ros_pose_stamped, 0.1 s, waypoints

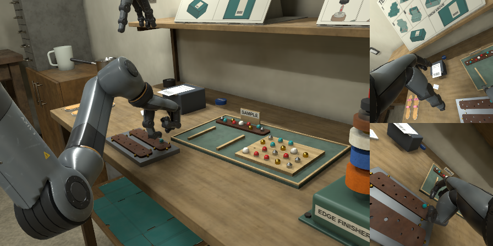R 540 -220 42, 5 -2 -100, 95 -29 5, 9, tips 16 28 107, 25 63 109, 6 44 68, -13 42 61. L 618 -94 323, 0 0 -100, -100 0 0, 96, tips 17 13 122, 29 -106 123, 6 -107 125, -18 -107 121. Camera -114 -773 392, 75 56 -35, 57 -82 -8
right_pose: {position: {x: 0.5400, y: -0.2197, z: 0.0425}, orientation: {x: 0.804, y: 0.594, z: 0.012, w: 0.022}}
right_gripper: {position: 0.0086}
right_thumb: {thumb_x: 0.0164, thumb_y: 0.0283, thumb_z: 0.1074}
right_index: {index_x: 0.0254, index_y: 0.0629, index_z: 0.1091}
right_middle: {middle_x: 0.0056, middle_y: 0.0439, middle_z: 0.0684}
right_ring: {ring_x: -0.0134, ring_y: 0.0419, ring_z: 0.0608}
left_pose: {position: {x: 0.6185, y: -0.0936, z: 0.3234}, orientation: {x: 0.707, y: -0.707, z: 0.000, w: 0.000}}
left_gripper: {position: 0.0960}
left_thumb: {thumb_x: 0.0168, thumb_y: 0.0126, thumb_z: 0.1220}
left_index: {index_x: 0.0291, index_y: -0.1060, index_z: 0.1235}
left_middle: {middle_x: 0.0056, middle_y: -0.1069, middle_z: 0.1246}
left_ring: {ring_x: -0.0180, ring_y: -0.1070, ring_z: 0.1210}

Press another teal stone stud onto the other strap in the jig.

right_pose: {position: {x: 0.5645, y: -0.2799, z: 0.0490}, orientation: {x: 0.778, y: 0.628, z: 0.011, w: 0.014}}
right_gripper: {position: 0.0079}
right_thumb: {thumb_x: 0.0165, thumb_y: 0.0283, thumb_z: 0.1074}
right_index: {index_x: 0.0249, index_y: 0.0632, index_z: 0.1090}
right_middle: {middle_x: 0.0056, middle_y: 0.0439, middle_z: 0.0744}
right_ring: {ring_x: -0.0134, ring_y: 0.0409, ring_z: 0.0658}
left_pose: {position: {x: 0.6188, y: -0.0941, z: 0.3236}, orientation: {x: 0.707, y: -0.707, z: 0.000, w: 0.000}}
